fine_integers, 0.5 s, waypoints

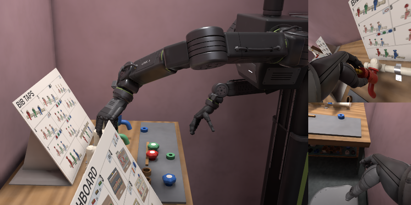R 207 -198 -25, -3 54 -84, 84 -44 -31, 81, tips 13 -10 103, 18 89 104, 3 90 105, -11 90 102, -24 88 86. L 613 171 140, 0 0 -100, -75 -66 0, 27, tips 12 -17 105, 20 -56 106, 5 -56 106, -8 -34 56, -18 -33 50. Camera 573 1099 570, -11 -94 -33, -99 10 3
20745,-19751,-2467,-22860,-12561,-3331,8060,1256,-1038,10328,1774,8900,10427,331,8963,10528,-1054,8991,10217,-2367,8785,8576,61265,17089,13952,-28642,12863,-67,2652,1185,-1670,10456,2031,-5572,10569,497,-5592,10605,-798,-3409,5579,-1803,-3304,4974

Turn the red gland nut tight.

20704,-19793,-2459,-22860,-12559,-3337,8060,1252,-1034,10330,1776,8898,10428,330,8961,10529,-1056,8989,10218,-2368,8783,8577,61165,16993,13970,-27807,14561,4,951,1385,-3770,9956,1911,-4828,10317,497,-4892,10305,-798,-3411,5250,-1747,-3304,4617
